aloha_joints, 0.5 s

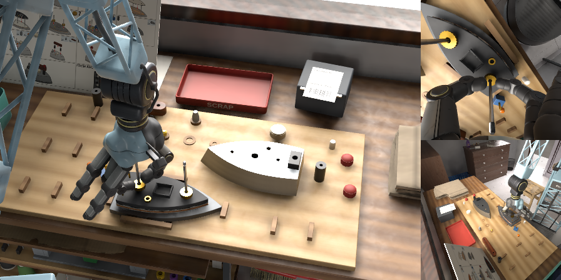R joints 33 33 6 126 -6 22 -142, 510 -230 62, -1 3 -100, -49 87 3, 14, tips 0 -19 157, 30 127 154, 0 19 161, -30 126 155. Torso joints 519. Base. Camera -401 -324 1088, 71 -5 -71, -8 -100 -2
[0.583, 0.580, 0.113, 2.201, -0.102, 0.393, -2.478, 0.09, 0.000, -0.019, 0.157, 0.030, 0.127, 0.154, 0.000, 0.019, 0.161, -0.030, 0.126, 0.155, 0.519, 0.000, 0.000, 0.000]

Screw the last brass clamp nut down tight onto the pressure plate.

[0.607, 0.599, 0.145, 2.193, -0.160, 0.396, -2.589, 0.10, 0.000, -0.020, 0.158, 0.030, 0.128, 0.154, 0.000, 0.018, 0.161, -0.030, 0.125, 0.156, 0.520, 0.000, 0.000, 0.000]
